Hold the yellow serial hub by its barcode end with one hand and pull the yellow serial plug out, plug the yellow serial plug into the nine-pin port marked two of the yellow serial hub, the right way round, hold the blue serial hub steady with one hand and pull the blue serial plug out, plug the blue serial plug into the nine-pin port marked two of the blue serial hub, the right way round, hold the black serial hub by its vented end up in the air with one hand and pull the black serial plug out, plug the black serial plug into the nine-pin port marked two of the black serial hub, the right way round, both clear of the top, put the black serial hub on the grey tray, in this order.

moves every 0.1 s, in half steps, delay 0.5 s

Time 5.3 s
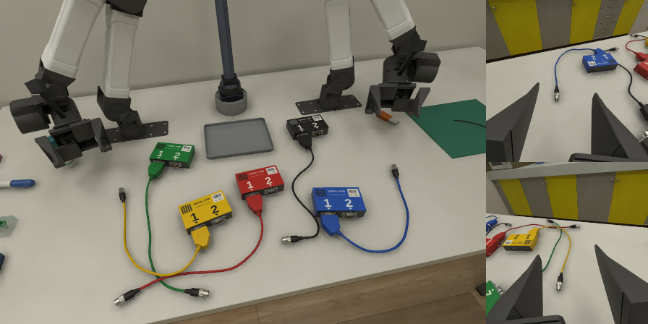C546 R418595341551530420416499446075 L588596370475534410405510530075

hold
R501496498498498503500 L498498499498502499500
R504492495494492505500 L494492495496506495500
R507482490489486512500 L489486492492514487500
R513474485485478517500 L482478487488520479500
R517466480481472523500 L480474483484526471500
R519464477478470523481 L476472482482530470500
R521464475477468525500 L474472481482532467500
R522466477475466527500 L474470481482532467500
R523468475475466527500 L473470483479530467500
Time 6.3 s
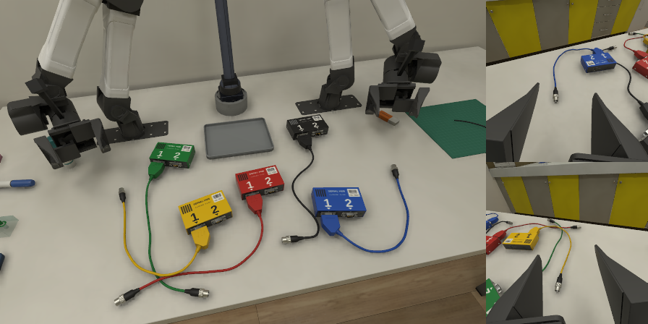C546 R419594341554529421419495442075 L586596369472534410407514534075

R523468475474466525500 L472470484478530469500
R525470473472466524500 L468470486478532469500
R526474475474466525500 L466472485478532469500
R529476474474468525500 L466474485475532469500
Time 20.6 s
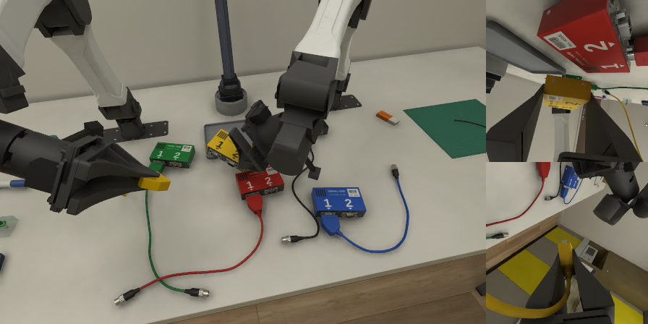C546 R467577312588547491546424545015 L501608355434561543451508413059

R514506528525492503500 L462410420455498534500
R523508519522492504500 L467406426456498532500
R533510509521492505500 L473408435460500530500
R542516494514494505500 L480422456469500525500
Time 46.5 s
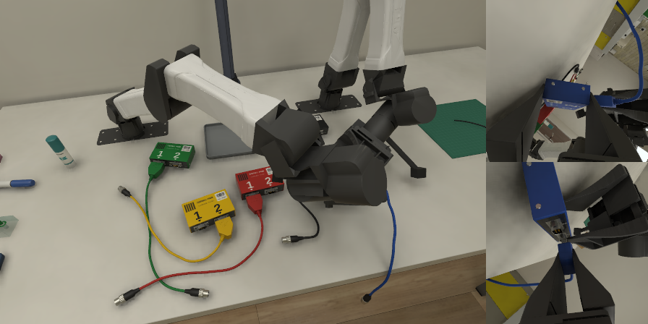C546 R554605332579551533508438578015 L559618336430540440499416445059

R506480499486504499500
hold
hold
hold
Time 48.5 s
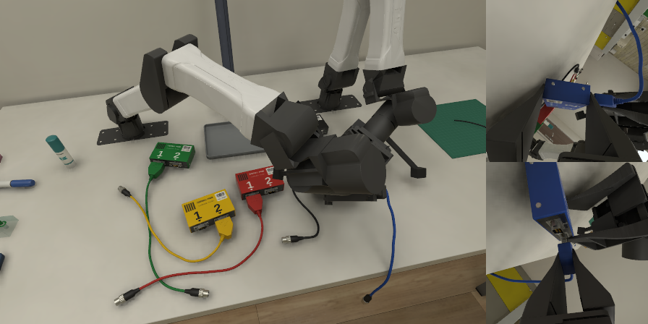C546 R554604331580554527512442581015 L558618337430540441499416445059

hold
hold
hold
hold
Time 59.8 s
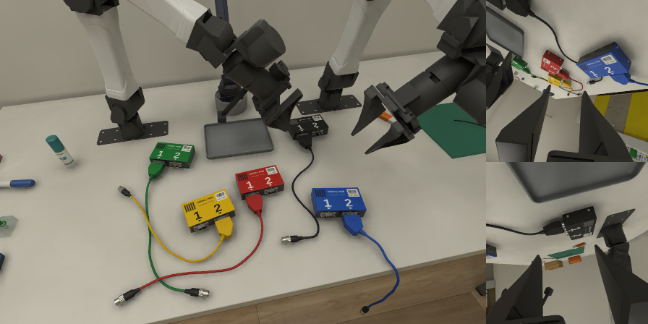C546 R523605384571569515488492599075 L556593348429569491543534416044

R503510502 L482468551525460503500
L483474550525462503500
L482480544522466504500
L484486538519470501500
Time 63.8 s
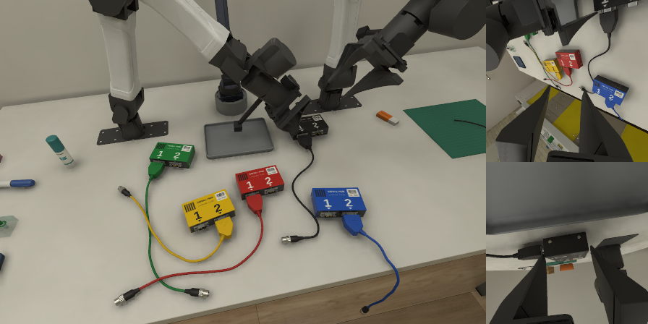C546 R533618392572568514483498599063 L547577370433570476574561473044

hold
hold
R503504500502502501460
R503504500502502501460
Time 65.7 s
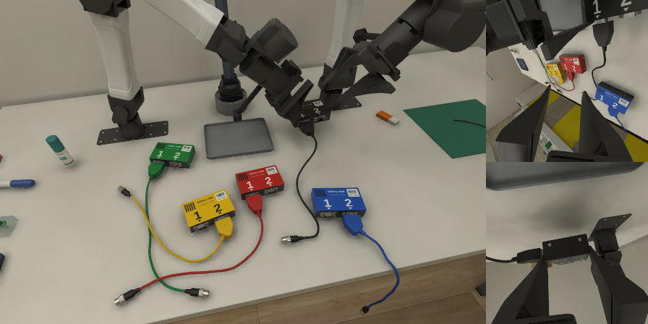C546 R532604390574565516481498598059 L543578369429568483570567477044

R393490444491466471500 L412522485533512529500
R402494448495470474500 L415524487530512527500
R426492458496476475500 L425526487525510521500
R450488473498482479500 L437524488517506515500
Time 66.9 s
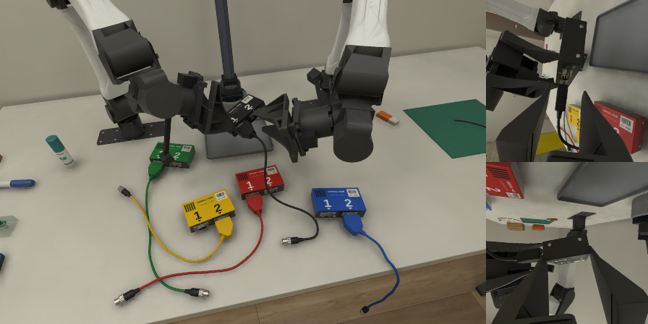C546 R489596367579544541448515584059 L506590363409536520538593504044

L487498483500504497500
L478500476
L471508479
L467514481500502497500
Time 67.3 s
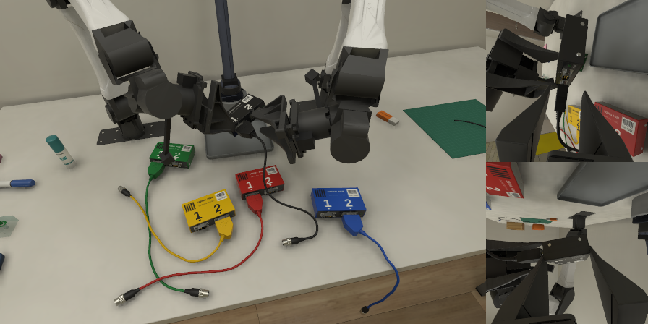C546 R489595367579544541448515584059 L506590363409536520538593504044

L472516484
L478512486
hold
L492506494
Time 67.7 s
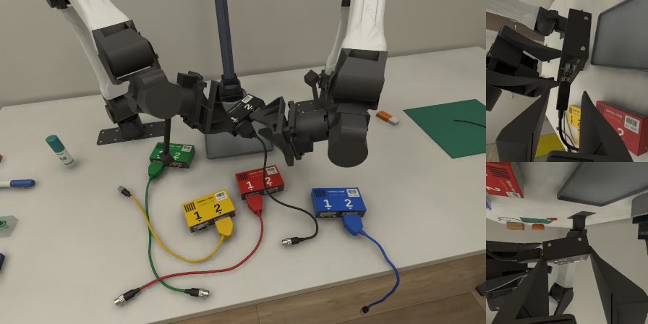C546 R489595367579544541448515584059 L505590362409536522538592504044

hold
L494506495498500499460
L495506496498500499460
L495506496500500497467
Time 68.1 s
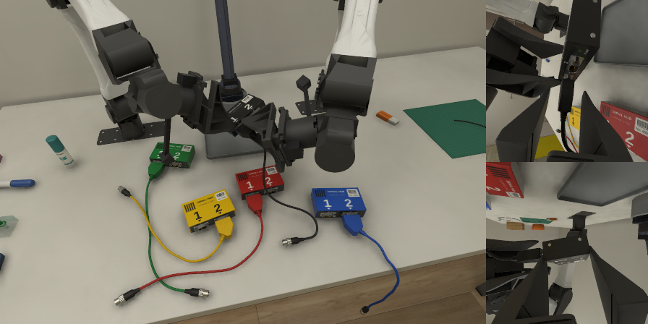C546 R489595367579544541448515584059 L500591359410537522539592504044

L497508498
hold
hold
R499488522512496497500 L502504484493498500500
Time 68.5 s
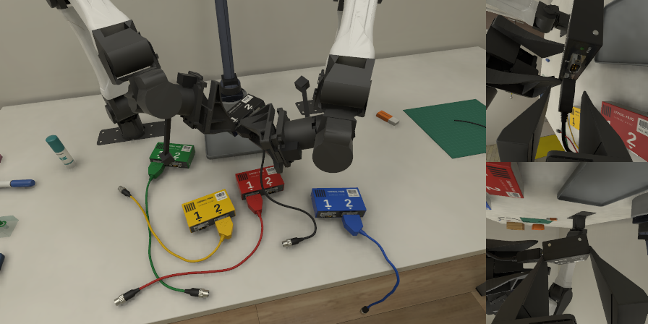C546 R489595367579544541448515584059 L499591359410537522539592504033

R486496547525494506500 L508502469487494501500
R472504569539494514500 L512500457480492500500
R458510588553494522500 L517498443474490501500
R447514610565496530500 L520496428467486501500
R433518632579496538500 L525492415462484502500
R419518654592496547500 L533490400454480501500
R407518675603496556500 L538488387449478502500
R402514684609496560500 L543484378446476503500
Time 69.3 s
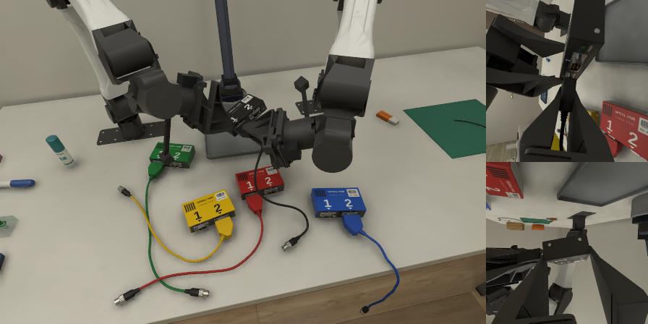C546 R489596368579544542447514584059 L500591358409537521538592504015

R436490624576500541500 L530482415459484502500
R485474544533502512500 L506492472483496500500
R515478496503502490500 L496498502498502499500
R531482468485502477500 L491498516507506500500
R542480449471500469500 L488500526513508502500
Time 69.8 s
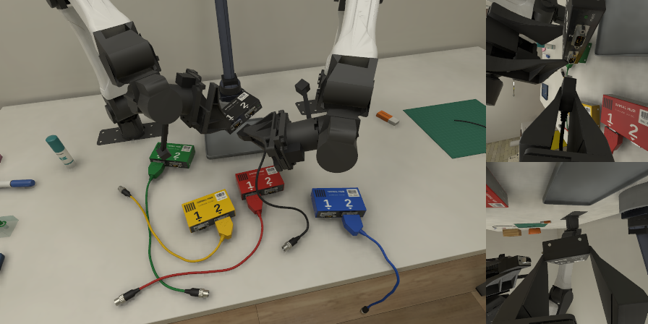C546 R486597373576544548446502584059 L500592355409538518539592501015

R548478434463500466500 L488500531516512502500
R550474428460502466500 L488500531519512501500
R548470424459502465500 L489498532520512503500
R548468424458502466500 L492496534520512503500
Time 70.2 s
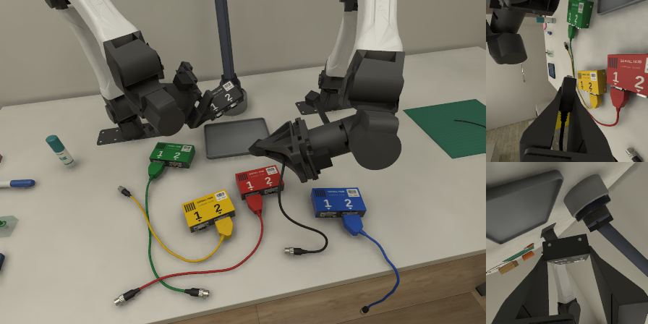C546 R475600391564542564450460577059 L506590343408539503538592488015

R548462424455502467500 L500490534520512503500
R545458429458502469500 L507484538519510501500
R533462448469500475500 L521478543
R521468468 L531474545
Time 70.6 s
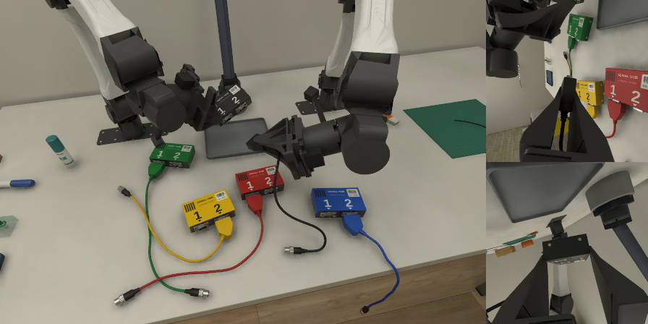C546 R481599382571543556446481582059 L504591347408539510538592494015

R515474483488498489500 L532474541500502503500
R511478488 L529474531
R510480490 L519480519
L509488512
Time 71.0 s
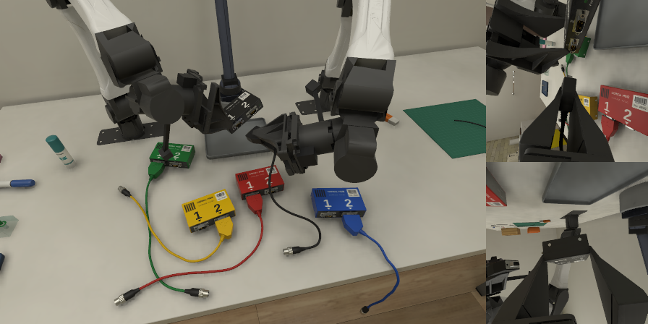C546 R488597371578543545447508584059 L505590353410538520539592503015

hold
hold
hold
L502490504
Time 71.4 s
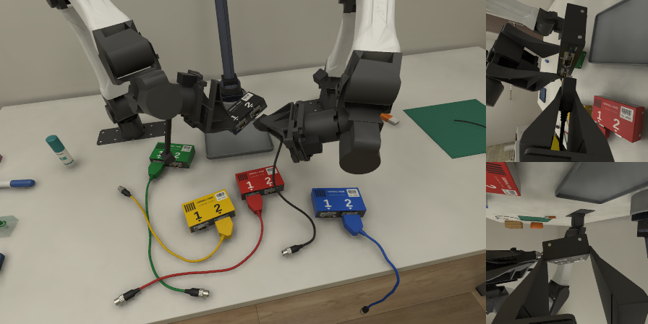C546 R490595368580543543447515583059 L509588360410537523540592505015

L496486512502502501500
L491484518506506499500
L493484517
hold
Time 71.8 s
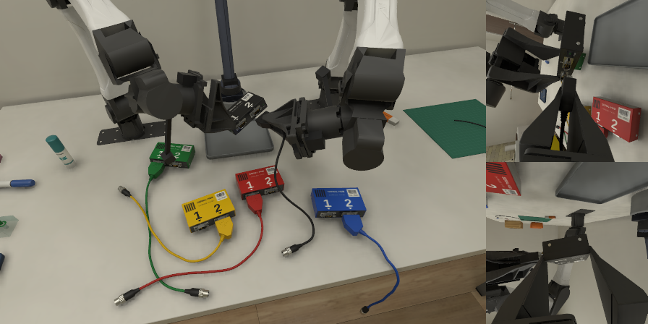C546 R490595368580543543447515583059 L510587361410537523539592505015

L495490504
L496490502497502500500
hold
L495496504497504500500
L490502507496506499500
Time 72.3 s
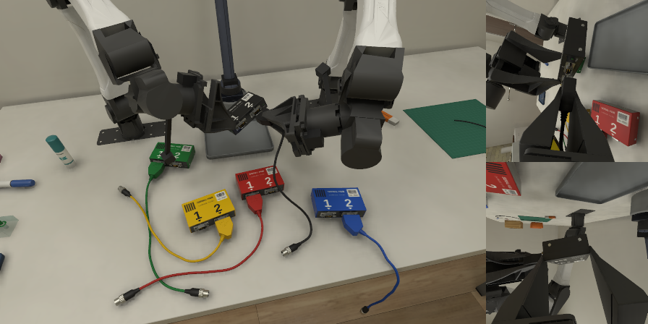C546 R490595368579543543447515583059 L510586363411537526540591507015

L490504507496508499500
hold
R517474477487500488500 L493502510501504498500
R525462456474502481500 L491502523510506497500
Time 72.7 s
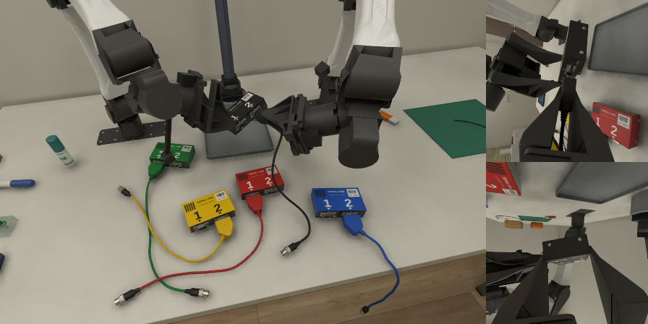C546 R490595368580543543447515583059 L509586363411537527540591507015

R528456449471504479500 L490500527512506497500
R528456449471504479500
hold
hold
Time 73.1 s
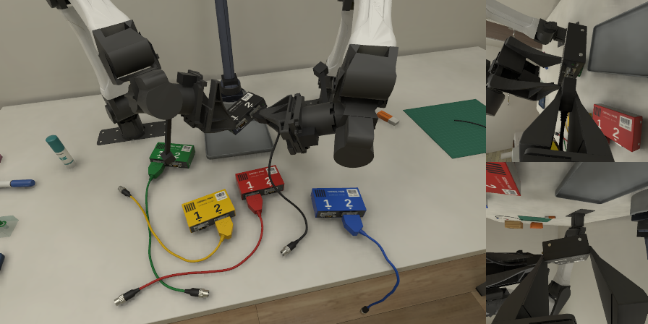C546 R490595368579543543447515583059 L509586364412538528541591505015

R540436432459502468500 L487500535514508495500
R553416417449502458500 L482500544516510495500
R565394401436502448500 L480502555519512494500
R574374388426500438500 L477502565522512494500
R582348374415500430500 L473504574524514495500
R591324363405498420500 L470506582528514493500
R595308357398498415500 L468506588532514494500
R598298353393498412500 L467508592533514492500
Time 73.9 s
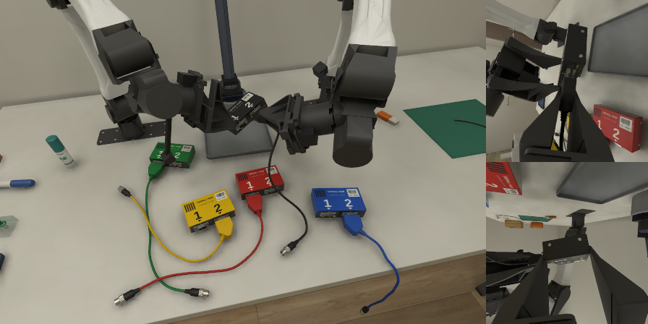C546 R490594367580543542448517583059 L508586365412538529541591506015

hold
R596306359397498414500 L468506584532516494500
R589326369406496421500 L470504575531516495500
R581348383419496428500 L473502564525514496500
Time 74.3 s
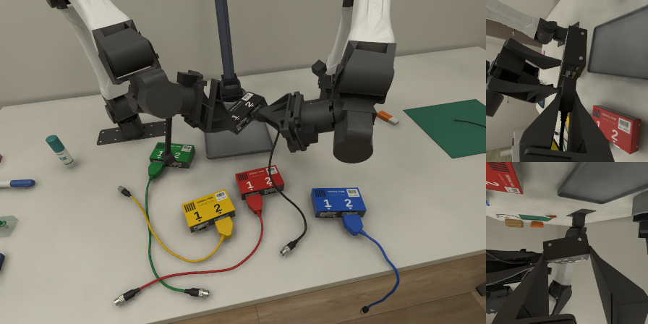C546 R491594366581542541448519583059 L508586366412538527541591506015

R572372399432496438500 L475502554520514500500
R564394416445496447500 L478500543514512501500
R554414433458496456500 L481500533510508503500
R543432452469496465500 L483500523505506504500
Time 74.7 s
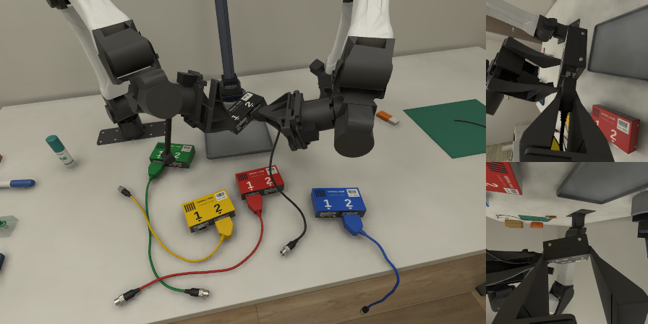C546 R490594366581542541448518583059 L508587367411538525541591506015

R528450471481496476500 L488498513500504503500
R516466492492496484500 L492496504496502505500
R505482514503496492500 L495494494492500504500
R495494531514494501500 L499492484488498506500
R491496533516496502500 L500490483
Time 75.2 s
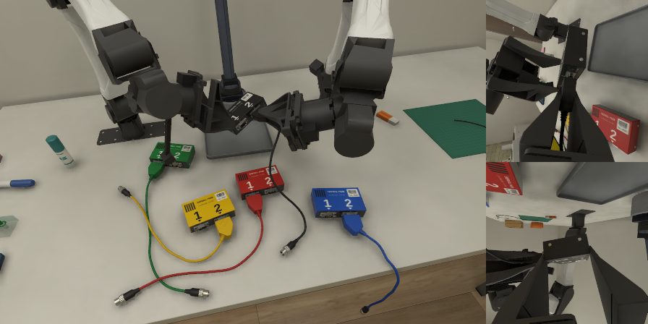C546 R490595367580543542447517583059 L508587366411538524541591507015

L499490484488498506500
L498490486
hold
R493496527513496499500 L498492486
R501488513505496496500 L496494495493500502500
R507480498497498490500 L496496502499502502529
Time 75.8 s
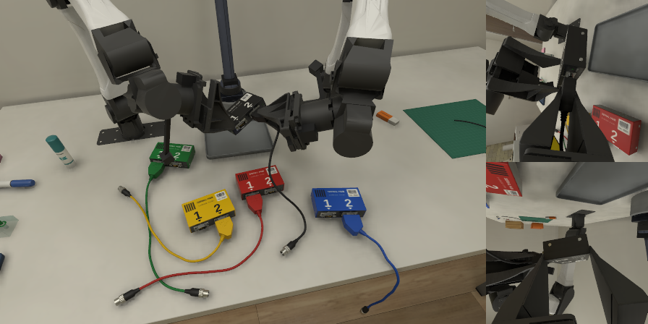C546 R489595368579543543447515583059 L508587366410538522540591506015

R508478496495498489500 L496498502500502500500
hold
R508478499 L497498500
L498496499
L507490500497500500500
L518484503494498501500
R508478506496500492500 L534476508491500498500
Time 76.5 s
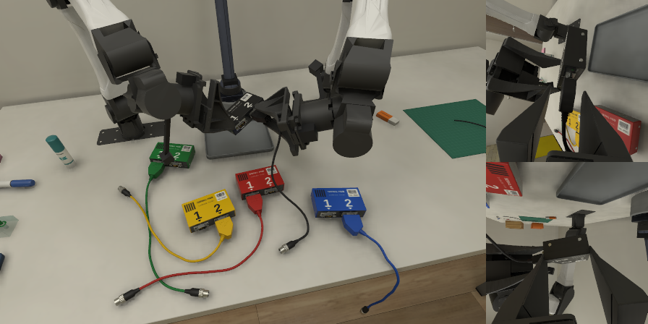C546 R489595367580543542447515583059 L508587366410538523540591506044

R509476514495504494500 L552472511488498496500
R510482527494512501500 L560476519484498491500
R509490542498520506500 L558480523479498487500
R508498550502528511500 L546484522479500487500
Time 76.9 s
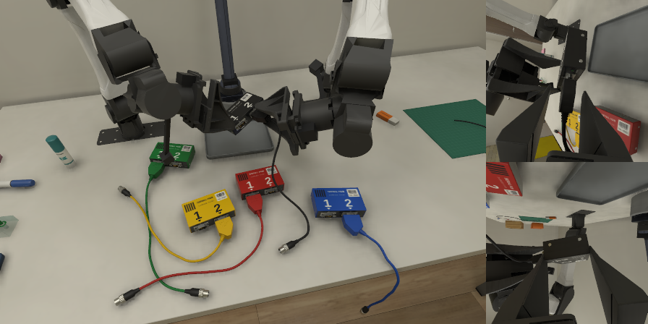C546 R489595367580543542447516583059 L508587366410538523540591506044

R508500553504532515500 L534490518483500490500
R510506557504534515500 L521496513490500493500
R512512558505536514500
R513526557507536515500
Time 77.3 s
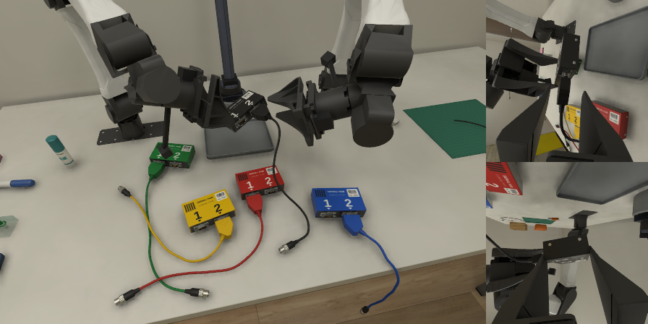C546 R490594370580546537451516586059 L516584369411542520543590502044

R514538555508534516500
R514544545506526512500
R514544535502520507500
R515536521
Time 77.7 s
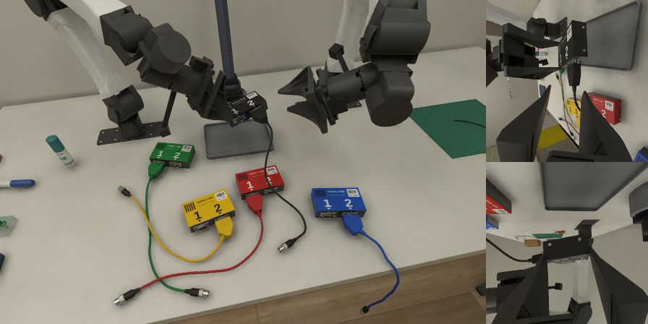C546 R490597379579556523468507594059 L521582370414548516547588493044

R516524509
R516508502500502493500
hold
hold
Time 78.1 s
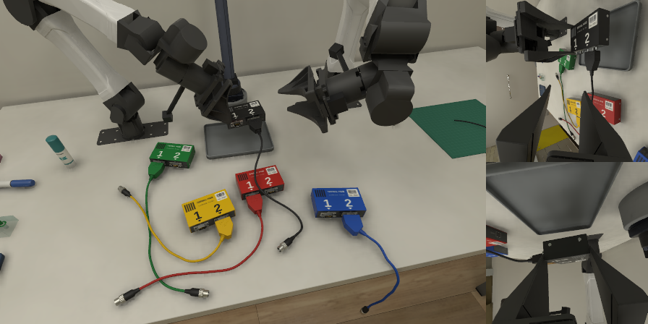C546 R489605388575565512485499599059 L521582370414548516547588493044

hold
R516492499
R514498501500498490500
R513508499500498493500
